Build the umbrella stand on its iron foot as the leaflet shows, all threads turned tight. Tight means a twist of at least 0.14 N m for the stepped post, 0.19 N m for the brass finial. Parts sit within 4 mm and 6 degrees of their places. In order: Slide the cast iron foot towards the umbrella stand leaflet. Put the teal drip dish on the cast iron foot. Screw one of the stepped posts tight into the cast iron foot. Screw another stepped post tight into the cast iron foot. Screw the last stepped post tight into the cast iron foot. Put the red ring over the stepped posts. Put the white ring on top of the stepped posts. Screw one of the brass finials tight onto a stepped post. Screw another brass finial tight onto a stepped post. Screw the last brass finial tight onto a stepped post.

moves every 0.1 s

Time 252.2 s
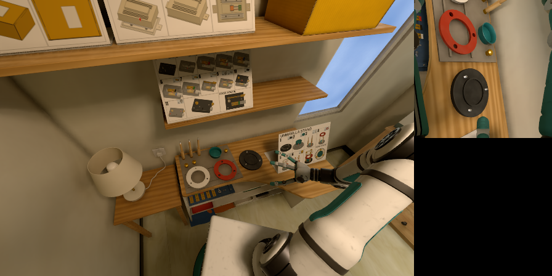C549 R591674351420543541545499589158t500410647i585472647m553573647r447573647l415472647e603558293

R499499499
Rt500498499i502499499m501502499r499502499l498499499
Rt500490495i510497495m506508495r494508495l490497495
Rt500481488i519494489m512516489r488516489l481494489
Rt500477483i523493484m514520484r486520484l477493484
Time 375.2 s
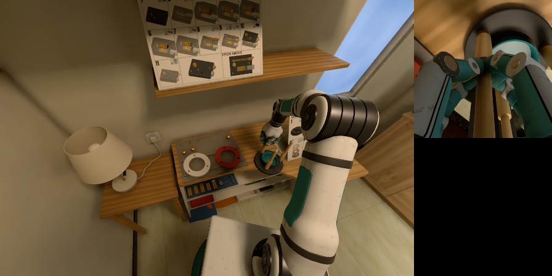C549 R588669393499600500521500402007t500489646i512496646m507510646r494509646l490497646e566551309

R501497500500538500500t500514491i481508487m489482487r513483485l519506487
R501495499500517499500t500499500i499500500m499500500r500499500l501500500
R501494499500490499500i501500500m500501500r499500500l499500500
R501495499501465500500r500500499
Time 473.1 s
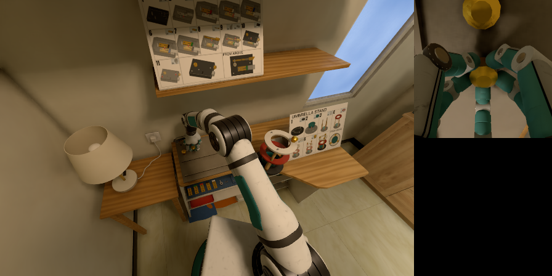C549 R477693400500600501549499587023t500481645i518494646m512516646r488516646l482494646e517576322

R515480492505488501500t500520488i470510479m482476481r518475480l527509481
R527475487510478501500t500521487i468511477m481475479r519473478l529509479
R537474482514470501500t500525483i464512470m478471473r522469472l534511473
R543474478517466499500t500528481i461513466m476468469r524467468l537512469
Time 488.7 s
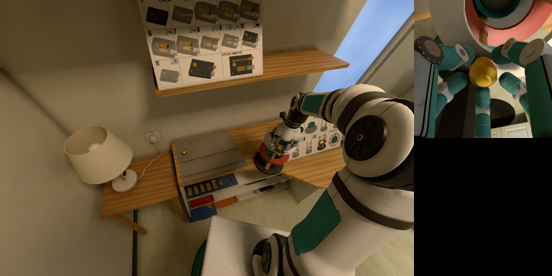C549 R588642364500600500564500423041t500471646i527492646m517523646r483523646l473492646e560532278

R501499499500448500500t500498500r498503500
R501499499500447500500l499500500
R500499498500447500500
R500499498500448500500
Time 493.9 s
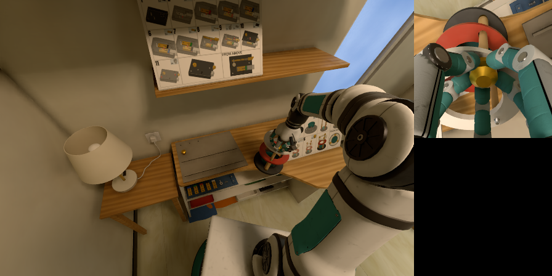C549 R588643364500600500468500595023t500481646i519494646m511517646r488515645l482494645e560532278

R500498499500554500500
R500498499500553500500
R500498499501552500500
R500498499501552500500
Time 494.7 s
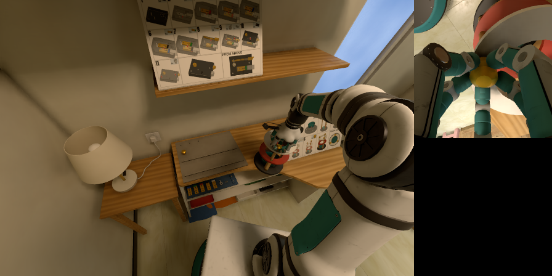C549 R588643364500600500596500529023t500481646i519494646m512517646r488515645l482494645e560532278

R501497499500552500500
R501497499501552500500
R501497499501553500500
R501497499500553500500
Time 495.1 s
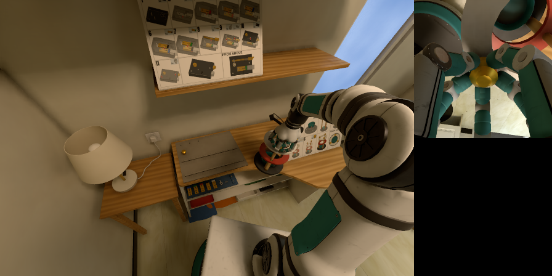C549 R588643364500600500588500452023t500481646i519494646m512516646r488515645l482494645e560532278

R501497499500553500500
R501497498500553500500t500527481i463513469m479467470r524472472l534509473
R501497498500552500500t500514492i480507488m489482488r513485489l518505489
R501497498500552501500t500500499i499500500m499500500r500499500l500501500
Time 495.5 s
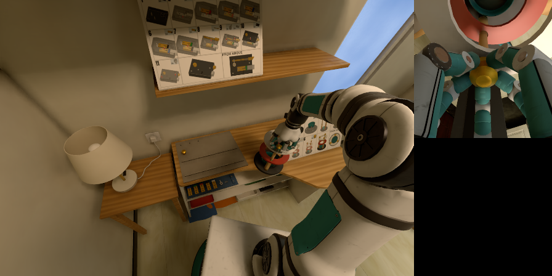C549 R588643364500600500527500404024t500481646i519493646m512517646r488516645l482494645e560532278

R501498498500541501500t500499500i501500500m500501500r499500500l499500500
R501499498500520500500r500501500
R500500499500493500500t500500499i500501499m500500499r500500499l501500499
R500500499500467500500t500500499i501500499m501501499r500501499l500500499
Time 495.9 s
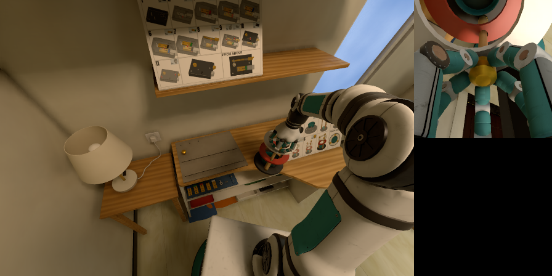C549 R588643364500600500497500400028t500478646i521493647m513518646r487517646l479493646e560532278

R501499498500452500500t500496499i505499499m503504499r497504499l496499499
R501499498500448500500t500492500i508497500m505506500r495508500l492497500
R500499499500447500500t500492501m504505501r496506501l492497501
R500500499500447500500t500496501i504499501l495498501
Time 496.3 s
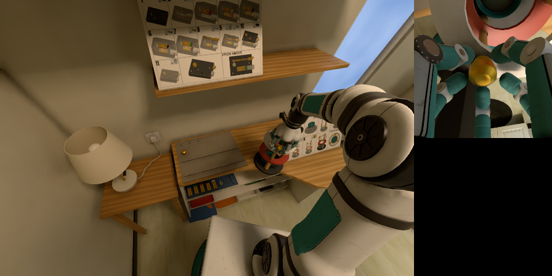C549 R588642364500600500566500425041t500471646i528491646m516523646r483523646l473491646e560532278

R501499499500447500500
R501499499500448500500
R500499499501448500500
R500499498501447500500
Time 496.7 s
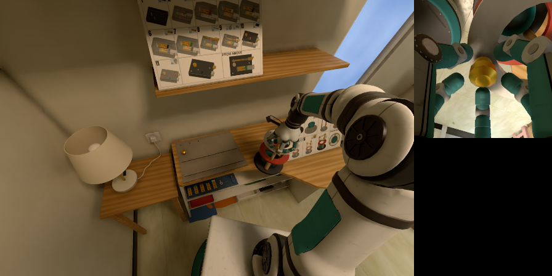C549 R588643364500600500600500495044t500470646i529491647m517524646r482524646l471491646e560532278

R501499498500447500500
R501499499500448500500
R500499499500448500500
R500499499500447500500
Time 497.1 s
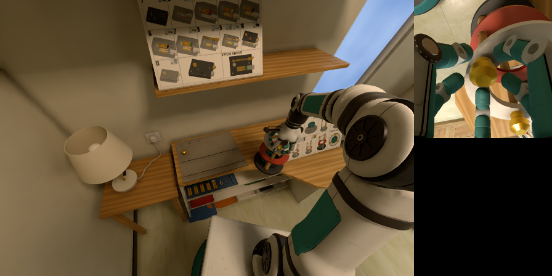C549 R588642364500600500574500568044t500470646i529491647m517524646r482524646l471491646e560532278

R500499499500447500500
R501499499500448500500
R501499498500448499500
R501499498500447499500
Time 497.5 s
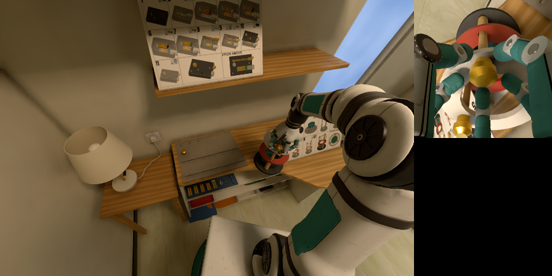C549 R588642364500600500503500600044t500470646i529491647m517524646r482524646l471491646e560532278

R500499499500447500500
R500499499500448500500
R500500499500448500500
R500499499500447500500
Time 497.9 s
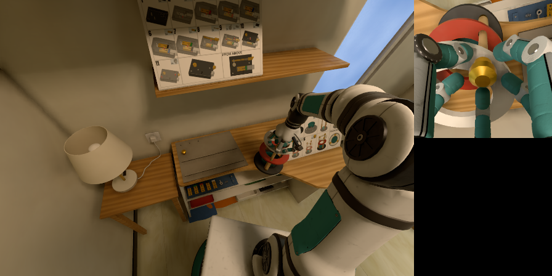C549 R588643364500600500431500572044t500470646i529491647m517524646r482524646l471491646e560532278

R501499499500447500500
R501499498500448500500
R501499498500448500500
R500499499500447500500t500502500i497501500m499498500r502499500l501501501
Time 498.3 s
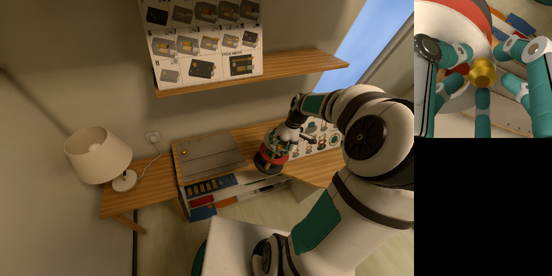C549 R588643364500600500400500501044t500470646i529491647m517524646r482524646l471491646e560532278

R500499499501447500500t500505500i495502500m498496500r503497500l503501501
R500499498501448500500i495502500m497496500l504501500
R501499498500448500500t500505500i494502500m497496500r502496500l505502500
R501499499500452500500t500504500i494501500m497496500r502496500l505502500
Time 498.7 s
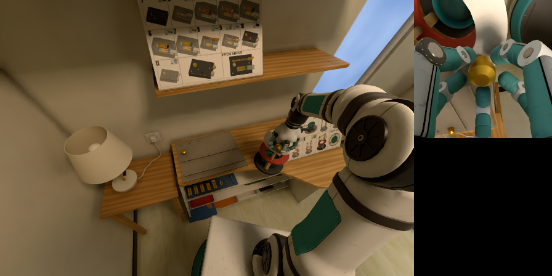C549 R588642364500600500429500430034t500475646i524493647m515520647r485521646l475492647e560532278

R501499499500471500500t500504500i494501500m497496500r503496500l505502500
Rt500505500i494502500m497496500r503496500l505502500
R500499499t500501500i499501499m497496500r503496500l505502500
Rt500501499i497501498m499498499r501499499l503501499
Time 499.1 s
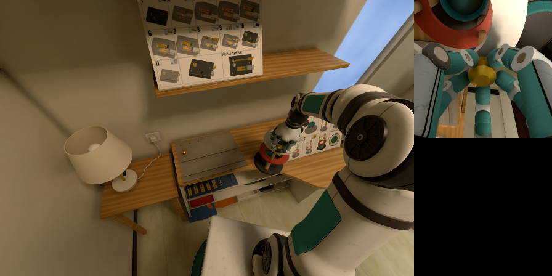C549 R588642364500600500449500414027t500478647i520494648m512517648r487517647l479493648e560532278

Rt500513493i480506488m489484489r511485490l519506489
Rt500524485i466511475m480473476r519474477l532510476
R500500499t500530480i460513466m476468467r523468469l539512467
hold
Rt500528481
hold
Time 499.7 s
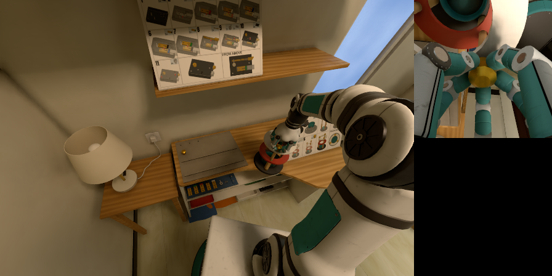C549 R588643364500600500449500414023t500480646i518494646m511515646r489516645l481494646e560532278

Ri461512467
hold
R499499499500514500500
R499499499500535500500
R500499499500548500500
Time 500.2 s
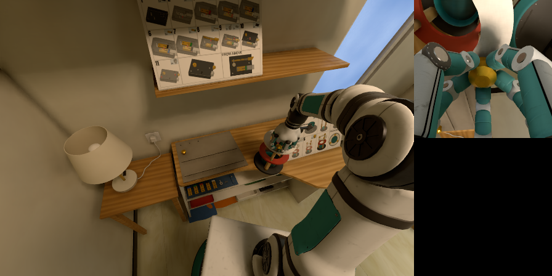C549 R588643364500600500423500436023t500480646i518494646m511515646r489516645l481494646e560532278

R500499499500553500500
R500499499500554500500
R500499499501553500500
R500499499501552501500
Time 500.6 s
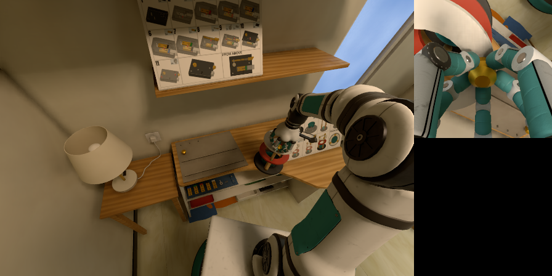C549 R588643364500600500401500510023t500480646i518494646m511515646r489516645l481494646e560532278

R500499499500552501500
R500499499500553500500
R500499499500553500500
R500499499500553501500
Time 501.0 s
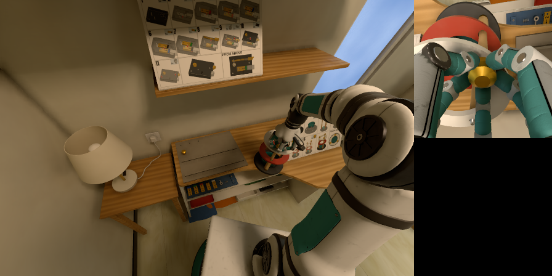C549 R588643364500600500438500578023t500480646i518494646m511515646r489516645l481494646e560532278

R500499499500553501500
R500498499500552500500
R500498499500552500500
R500498499501553500500
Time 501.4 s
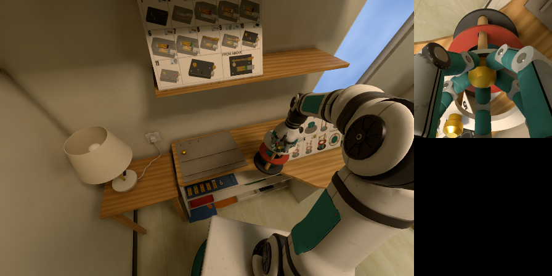C549 R588643364500600500512500599023t500480646i518494646m511515646r489516645l481494646e560533279

R500498499501553500500
R500498499500553500500
R500498499500553500500
R500498498501552500500
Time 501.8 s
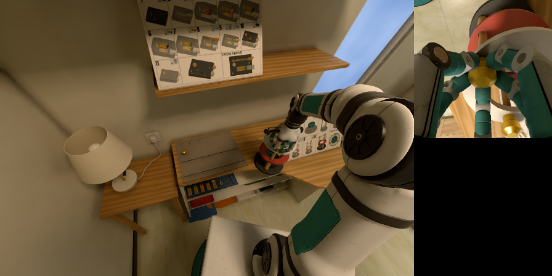C549 R588643364500600500579500561023t500481646i518494646m511515646r489516645l481494646e560533279

R500498498501552500500
R500498499500553501500
R500498499500553501500
R500498498500553500500
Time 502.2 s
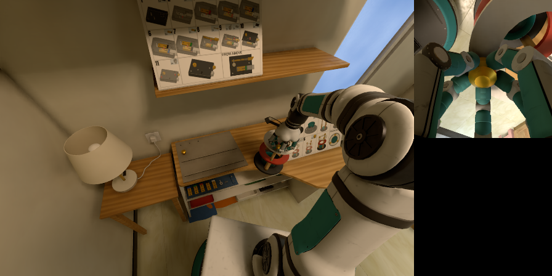C549 R588643364500600500599500486023t500481646i518494646m511515646r489516645l481494646e560533278

R499498498500553500500
R499498499500553500500
R500498499500552500500
R499498499500552500500
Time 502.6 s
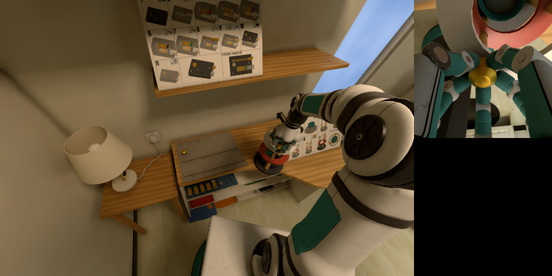C549 R588643364500600500559500420023t500481646i518494646m511515646r489516645l481494646e560533279

R499498499500553500500t500518489i474508483m485479483r515479484l525507483
R499498499500553500500t500503499i495502498m497496498r503496498l505501498
R499498499500546500500t500499500i500501500m500501500r499500500l499500500
R500499499500526500500i500500499r499500500
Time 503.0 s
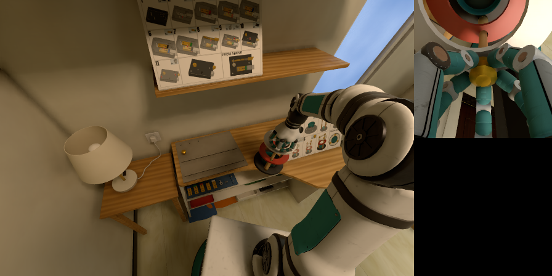C549 R588643364500600500493500400027t500479646i520494647m513517647r488518646l479494647e560532279

R500500499500502500500t500500499i500500499m499500499r499500499
R500500499500475500500t500500499m499500499l500500499
R500500499500456500500t500496499i502499499m501502499r498502499l497498499
R500499499500449500500t500491500i508497499m505506499r495507500l491497499
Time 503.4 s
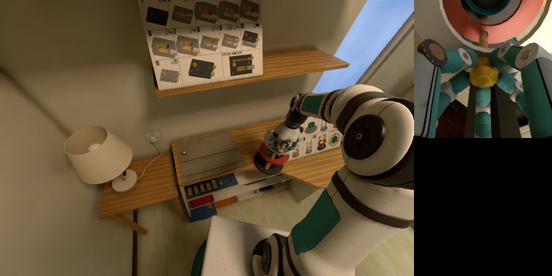C549 R588643364500600500535500406031t500476645i522493646m513519646r486519645l478493646e560533279

R500499499501449500500t500492501i509496500m506507500r495507501l492497501
R500499498501449500500t500496501i506498501m504505501r497505501l495498501
R501499498500449500500
R501499499500449500500
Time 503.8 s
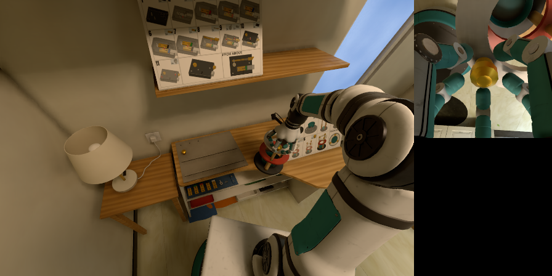C549 R588643364500600500590500457045t500470646i529491647m518525647r483524646l472491646e560532278

R501500499500449500500i499500500
R501499498500449500500
R500499498500449500500
R500499499500449500500
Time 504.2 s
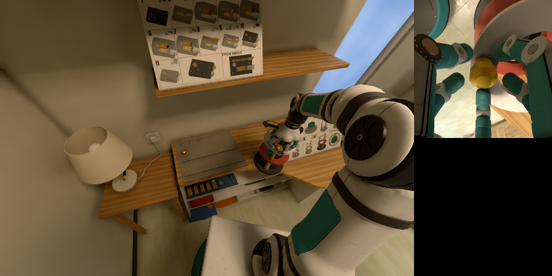C549 R588643364500600500595500532045t500470646i529491647m518525647r483525646l472491646e560532278

R500499499500448500500
R501499499500448500500
R501499499500449500500
R501499499500449500500
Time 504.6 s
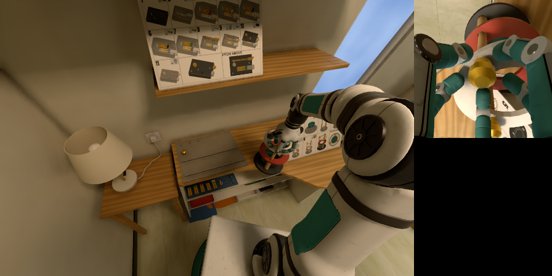C549 R588643364500600500544500590045t500470646i529491647m518525647r483525646l472491646e560533279

R500499499500449500500
R500499498500449500500
R500499498501449500500t500502500i497501500m499498500r500499500l502501500
R501499499501449500500t500504500i495502500m497496500r502497500l504501500
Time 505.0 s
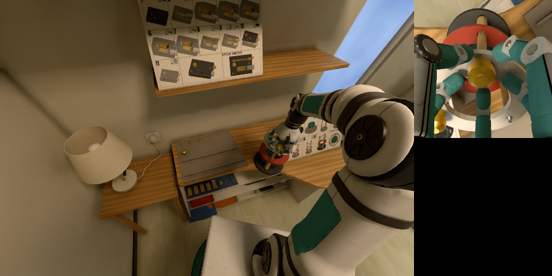C549 R588643364499600500469499595043t500471646i527491647m518524647r483524646l472491646e560532278

R501499499500449499500t500504500i495502500m497496500l504501500
R501500499500449499500t500504500i495502500m497496500r502497500l504501500
R500500499500455500500t500504500i495502500m497496500r502497500l504501500
R500499498500474500500t500504500i495502500m497496500r502497500l504502500
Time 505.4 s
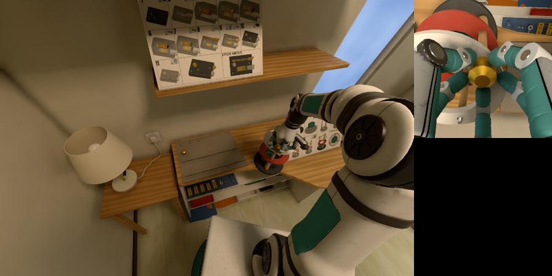C549 R588643364500600500416500554033t500476646i522493647m514519647r485521646l477492647e560533279

Rt500504500i494502500m497496500r502497500l504502500
Rt500505500i499500499m497496500r502496500l505502500
Rt500499500m497496500r502496500l501500500
R500499499500506500500m499499499r503496500l500500499
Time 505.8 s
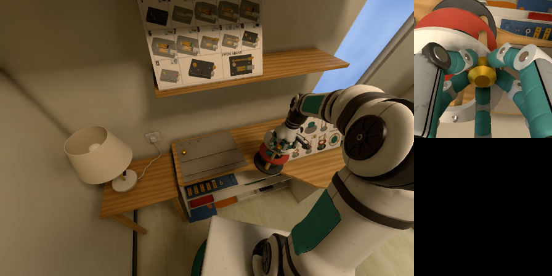C549 R588643364500600500415500553027t500477647i521494647m512516648r487517647l478493647e560532278

R500500499500525500500t500509496i487504494m493490494r506492495l512504494
R501500499500542500500t500522489i473509484m484478483r514480485l528509483
R501499499500548501500t500531481i462513470m476468469r521470471l539512470
R501499499500549501500t500531479i461513467m476467466r522468468l540511467
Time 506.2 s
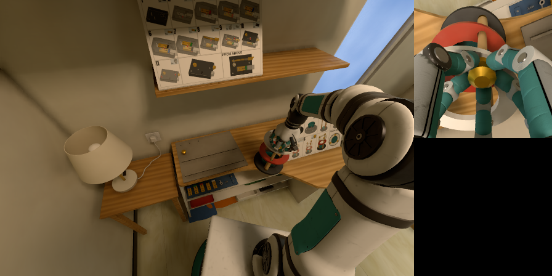C549 R588643364500600500460500592023t500480646i518495646m511515646r489516646l480495646e560533279

R500499499500549500500m476467466
R500498499500549500500t500529480
R500498499501549500500i462512468
R500498498501549500500
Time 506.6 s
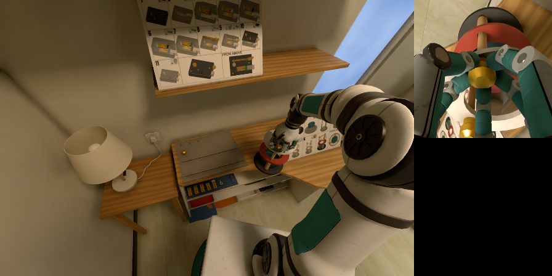C549 R588643364500600500533500595023t500480646i518495646m511515646r489516646l480495646e560533279

R500498498500549500500
R500498499500549500500
R500498498500549500500
R500498498500549500500
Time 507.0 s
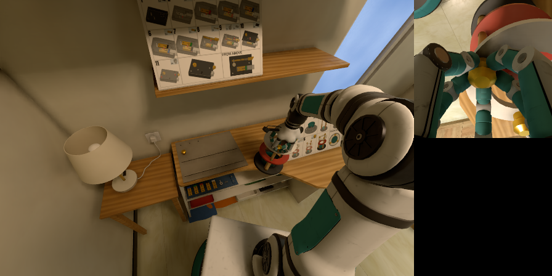C549 R588643364500600500588500548023t500480646i518495646m511515646r489516646l480495646e560533278

R500498498500549500500
R500498498501549500500
R500498498501549500500
R500498499500548500500
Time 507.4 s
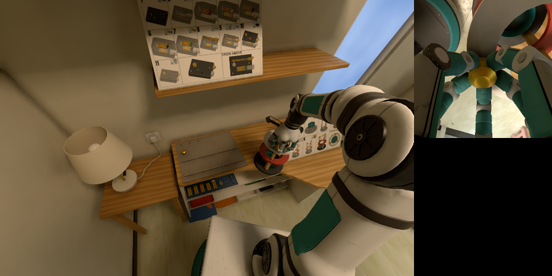C549 R588643364500600500597500476023t500480646i518495646m511515646r490517646l481495646e560532278

R500498499500544501500
R500498499500541500500
R500498499500540500500i462514468m474469467r519467470l540508469
R499498499500535500500i463517467m472470467r517466470l540504469
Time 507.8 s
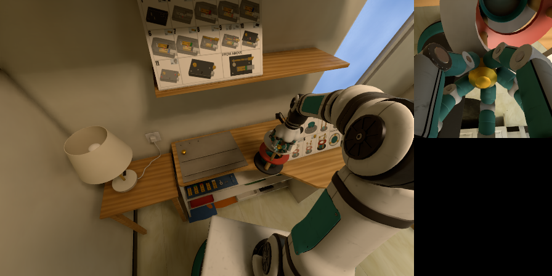C549 R588643364500600500566500425023t500481646i517491646m516512646r495519645l481501645e560533279

R500498499500521500500m469472466r514464470l541499469
Rt500529480i464520467r512464471l541497470
Ri464521467m467474467r511463471l541496470
Rl541495469
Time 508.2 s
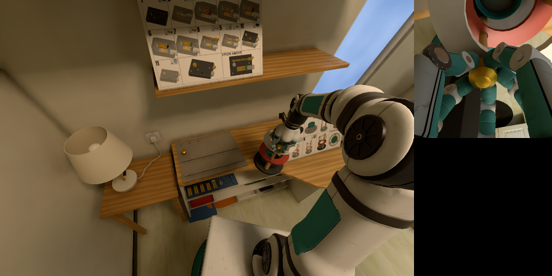C549 R588643364500600500558500418023t500481646i517491646m515512646r495519645l481500646e560533279

Rt500520488i472514480m477479479r510473482l531499481
Rt500505498i493504497m494495497r502493497l508500497
Rt500499500i500499500m501500500r500501500l500501500
R500498499l500500499
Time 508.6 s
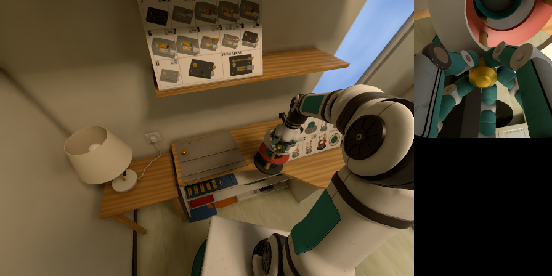C549 R588643364500600500557500418027t500479647i518490647m517513647r494521646l479501646e560533279

Rt500500499i500500499m500500499r500500499l500499499
Rt500500499i500500499m500500499l500499499
R500496499t500497499i503500499m501502499r498501499l498498499
R500491499t500492500i508500500m502509500r492504500l493494500
R498485498501498500500t500497500i504501500m499506499r494501500l497494500
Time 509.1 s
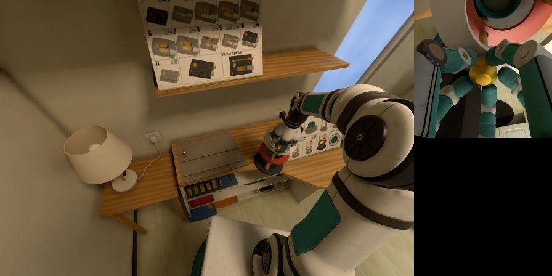C549 R588641364500600500557500418033t500475646i522490646m518516646r491523645l476499645e560532278

R493480498504493500500t500496501i505500501m500506500r493502501l496495501
R485478498507485499500t500495501i506500501m501506501r494503501l495495501
R473483497513474496500t500494501i507499501m502506501r494503501l495496501
R463489496517464493500t500496500
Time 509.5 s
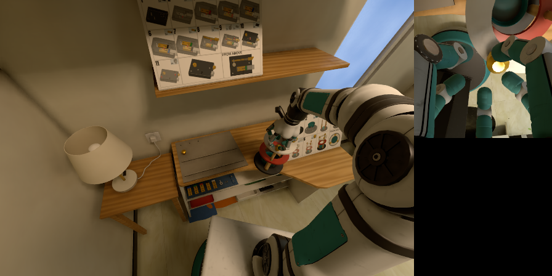C549 R581634364501599512574507434045t500469647i529490647m519524647r483526646l470492646e555529267

R456493497518459489500m501503500l498498500
R454498499517457487500i501500500
R455506503512456487500m500501500
R456513506507456487500
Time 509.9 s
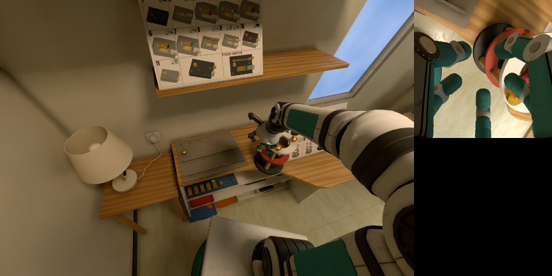C549 R561633366503593537600499493049t500467646i531489647m520527647r481526646l469490646e552528253

R456518510503456486500
R456521511501456486500
R456522512501456487500
R456522511501457487500
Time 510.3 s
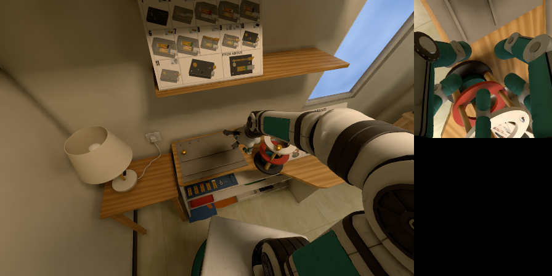C549 R541641370497592540580478556049t500467646i531489647m520527647r481526646l468490646e551528260

R456522511502457486500
R456522511503457486500
R457521511504457487500
R457521511504456487500
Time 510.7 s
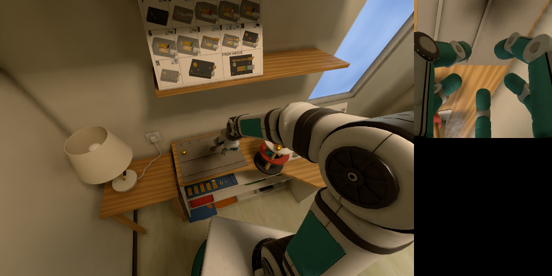C549 R522651375491591540524463590049t500467646i531489647m520527647r481526646l468490646e547530272

R456522511505457486500
R456522511506457486500
R457521510506457486500
R457521510506457486500
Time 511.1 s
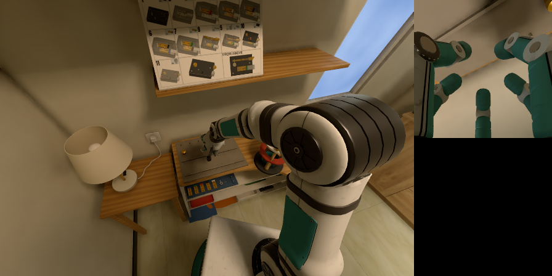C549 R502661380485591539457458580049t500467646i531489647m520527647r481526646l468490646e539535285

R457521510506457485500
R457520510506458485500
R458519510505458485500
R459519509505458485500
